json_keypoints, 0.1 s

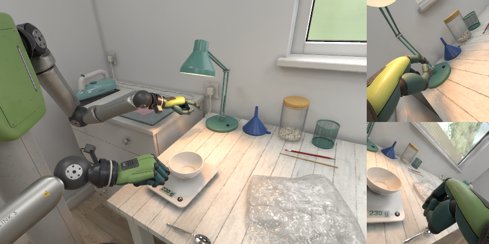R 464 -159 893, 47 12 -87, 85 22 49, 0, tips 22 44 81, 17 47 123, 6 44 75, -10 40 67, -22 38 60. L 592 250 872, 46 14 -88, -84 -27 -48, 0, tips 33 -78 95, 29 -110 121, 5 -41 64, -10 -38 58, -22 -38 55. Camera 502 -595 1306, 7 88 -48, 99 -12 -7
{"right": {"points": [407.1, -173.9, 998.0, 455.2, -161.4, 888.3, 472.1, -157.0, 898.1], "thumb": [21.6, 43.9, 80.8], "index": [17.4, 47.4, 123.1], "middle": [6.1, 43.8, 74.7], "ring": [-9.7, 39.9, 66.6], "little": [-22.2, 38.4, 59.8]}, "left": {"points": [537.5, 233.3, 977.4, 583.8, 247.1, 867.1, 600.5, 252.5, 876.6], "thumb": [32.8, -78.0, 94.7], "index": [29.3, -109.9, 121.1], "middle": [5.4, -40.5, 63.6], "ring": [-10.0, -37.8, 58.4], "little": [-22.2, -37.7, 54.8]}}

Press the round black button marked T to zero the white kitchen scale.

{"right": {"points": [393.1, -187.2, 1009.8, 441.1, -174.6, 900.0, 458.0, -170.3, 909.7], "thumb": [21.5, 44.0, 80.9], "index": [16.4, 47.6, 124.1], "middle": [6.1, 43.4, 74.9], "ring": [-9.7, 39.9, 66.5], "little": [-22.0, 38.3, 60.4]}, "left": {"points": [537.5, 233.1, 977.2, 583.8, 247.0, 866.8, 600.5, 252.4, 876.4], "thumb": [32.9, -78.0, 95.0], "index": [29.2, -109.9, 121.0], "middle": [5.4, -40.6, 63.6], "ring": [-10.0, -37.8, 58.3], "little": [-21.9, -37.6, 55.0]}}
